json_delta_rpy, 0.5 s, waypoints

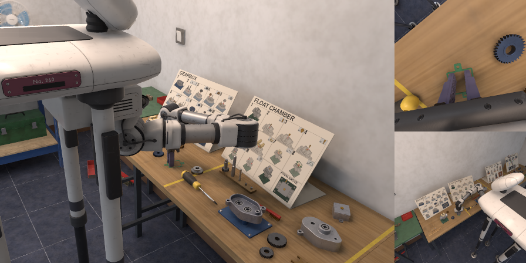R 527 199 12, 3 -1 -100, 33 94 0, 19. Base. Camera -163 -848 753, 56 71 -43, 80 -60 6

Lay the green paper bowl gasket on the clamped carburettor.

{"arm": {"position": {"x": -90.9, "y": 33.8, "z": -1.9}, "rotation": {"roll": 0.1, "pitch": 0.0, "yaw": 13.7}}, "base": {"forward": 0.0, "left": -0.1, "turn_left": 0.0}}
